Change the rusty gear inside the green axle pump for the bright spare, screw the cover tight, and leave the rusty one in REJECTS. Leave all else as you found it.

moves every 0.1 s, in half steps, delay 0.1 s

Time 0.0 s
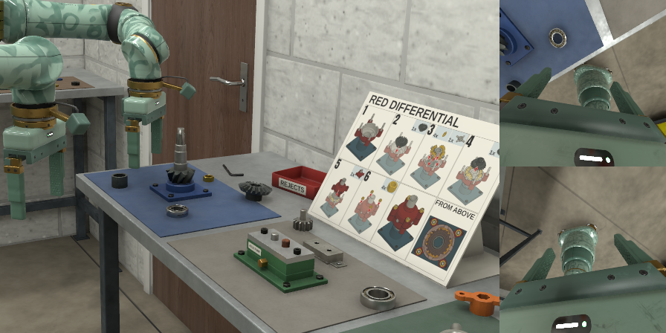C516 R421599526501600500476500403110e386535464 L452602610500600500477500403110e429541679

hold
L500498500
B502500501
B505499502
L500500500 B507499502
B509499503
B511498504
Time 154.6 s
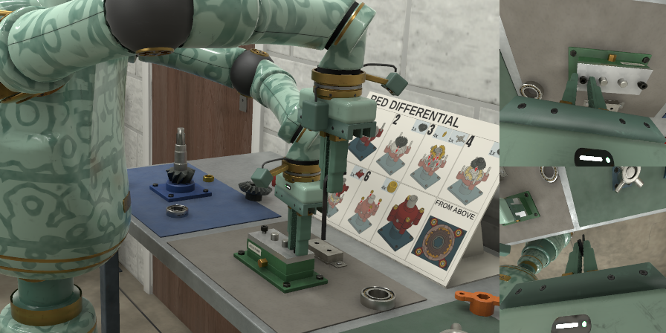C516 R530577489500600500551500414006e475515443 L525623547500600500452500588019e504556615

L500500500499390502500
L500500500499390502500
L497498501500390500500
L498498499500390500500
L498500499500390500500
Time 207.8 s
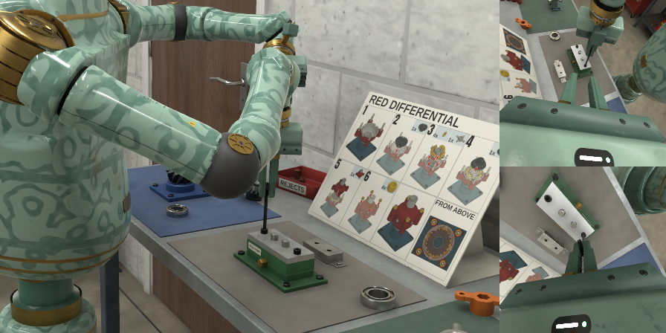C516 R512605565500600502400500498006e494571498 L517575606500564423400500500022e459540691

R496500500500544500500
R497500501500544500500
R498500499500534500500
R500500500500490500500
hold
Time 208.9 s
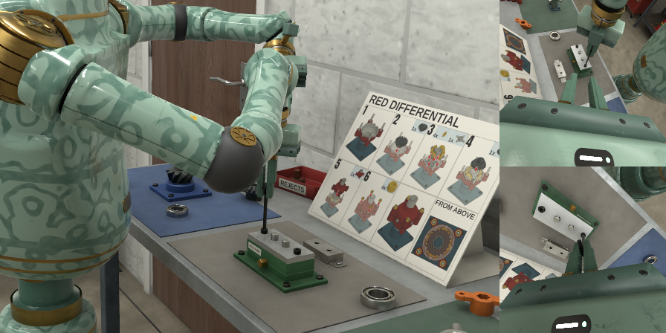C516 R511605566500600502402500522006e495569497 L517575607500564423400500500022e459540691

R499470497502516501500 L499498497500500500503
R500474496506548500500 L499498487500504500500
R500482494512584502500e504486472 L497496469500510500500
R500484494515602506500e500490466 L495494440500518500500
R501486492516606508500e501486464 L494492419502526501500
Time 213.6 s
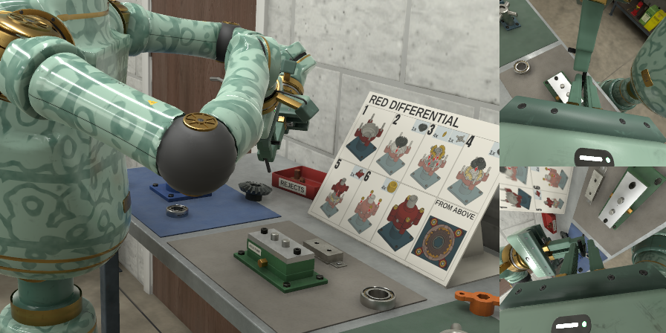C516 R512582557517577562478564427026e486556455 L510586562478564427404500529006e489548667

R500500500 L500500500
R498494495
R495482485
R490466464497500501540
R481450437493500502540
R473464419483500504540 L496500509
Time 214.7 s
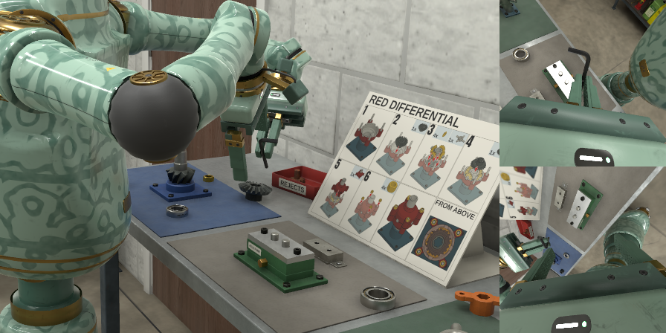C516 R503577528511591540474541413110e475541440 L509587574480569430403498526006e483546674

R467534402460500510500 L481512623523492502500
R468532403460500510500 L483512624523492502500
R472528417466500511500 L482512626523490502500
R480520441476500508500 L482512626523490502500
R487512465483500504500 L482512626523490502500
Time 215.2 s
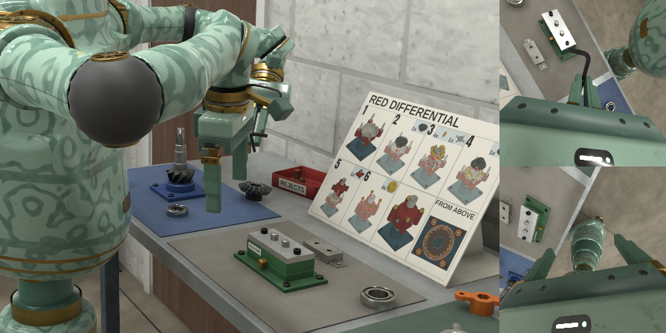C516 R494586503502600507471508404110e467536433 L504591607484581444402492516006e463540690

R496504483 L482512628523490500500
L482512626523490500500
L482512626523490500500
L484510627523488500500
L485510625522488498500
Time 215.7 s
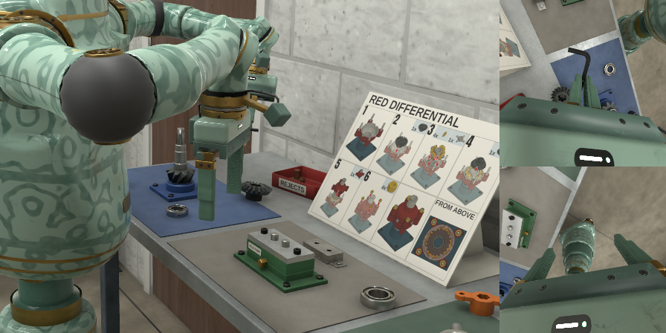C516 R493587499500600500471500404110e466536432 L499594641488591460401489504006e442538696

L484510627522488498500
L483510628522488498500
L483510630522488498500e456500503
L483510628522488498500e461504502
L483510628523486496500e468504499
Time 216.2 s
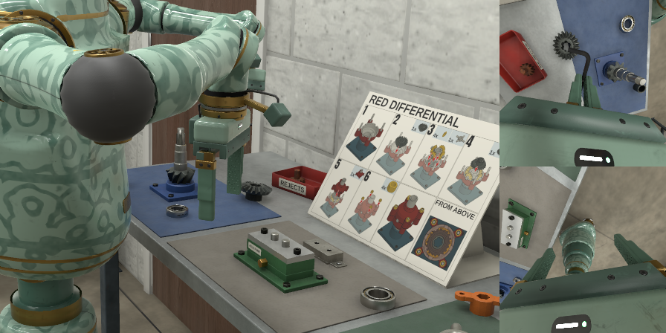C516 R493587499500600500471500404110e466536432 L495596675494597477401492491006e427536698

L484510627523488496500
L484522620521488495500
R500500500 L488538606519488494500
L490556584515492495500
L492570555510496497500
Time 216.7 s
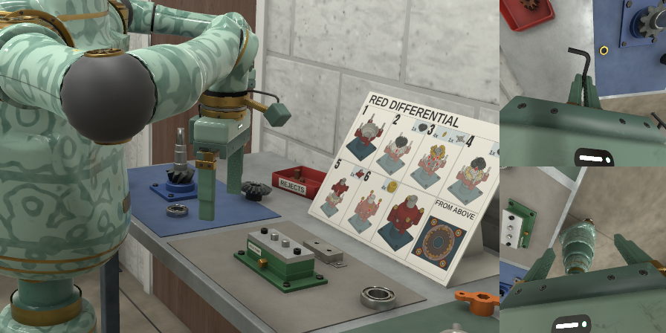C516 R493587499500600500471500404110e466536432 L491602708499600495402498479006e421537697

L495580530507498498500
L499586513504498500500
L501584503
L500582500
L500568500
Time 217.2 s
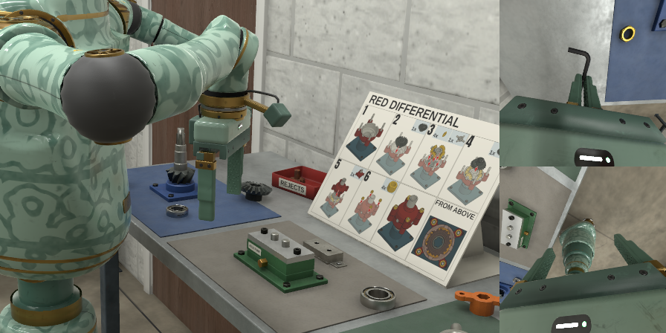C516 R493587499500600500471500404110e466536432 L490624715500600500403500476006e427538698

L498546499
L498528499
L500520500
L501514498
hold
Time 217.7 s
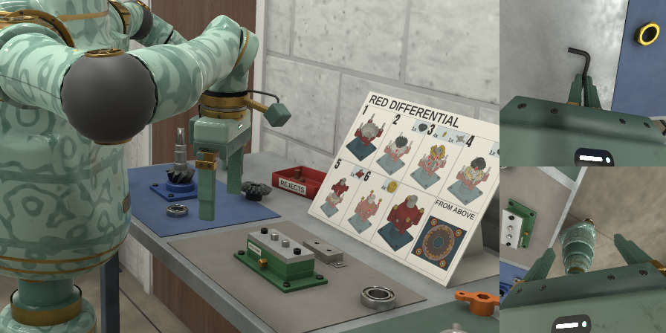C516 R493587499500600500471500404110e466536432 L490636716500600500403500476006e433540697

hold
L498500499498500499514
hold
L499502502500500500500
hold
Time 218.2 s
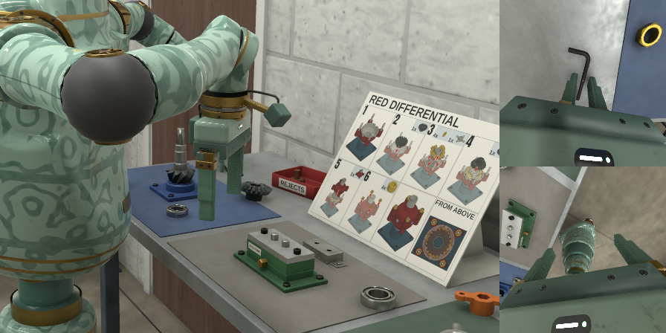C516 R493587499500600500471500404110e466536432 L490637715500600499403500476020e433540697

L499498502
L499484502
L498464499500500500540
L493434495500500500540e458492499
L486406491500500500540e440492501
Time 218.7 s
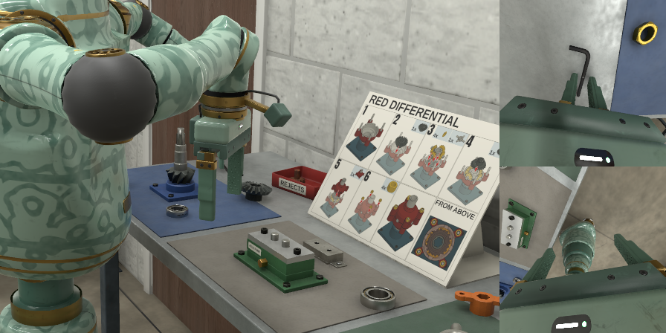C516 R493587499500600500471500404110e466536432 L489633716500600500403500476024e431539698

L475392486500500500540e429492497
L467390481500500500540
L463394480500500500518
L465402480
L473428486
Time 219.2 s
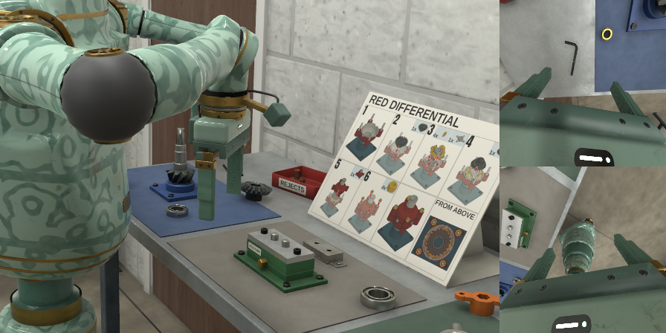C516 R493587499500600500471500404110e466536432 L483606712501600500403501476110e413537696

L484454492
L491478495
hold
hold
hold
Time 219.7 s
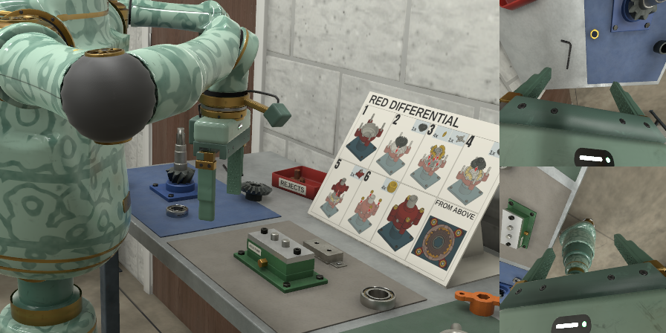C516 R493587499500600500471500404110e466536432 L479595709501600500403501476110e408534695

hold
hold
hold
hold
hold
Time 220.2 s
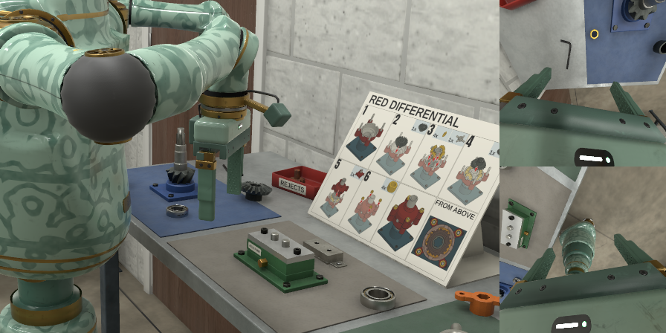C516 R493587499500600500471500404110e466536432 L479595709501600500403501476110e408534695

hold
hold
hold
hold
hold
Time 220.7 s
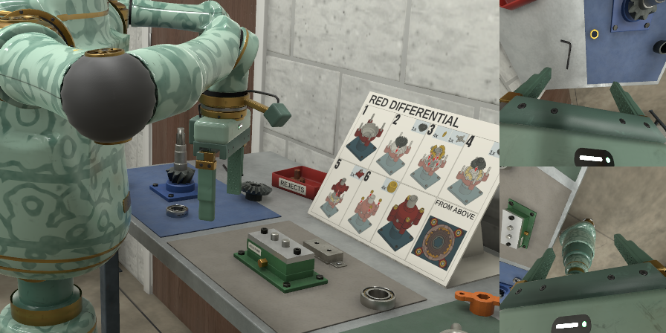C516 R493587499500600500471500404110e466536432 L479595709501600500403501476110e408534695

done
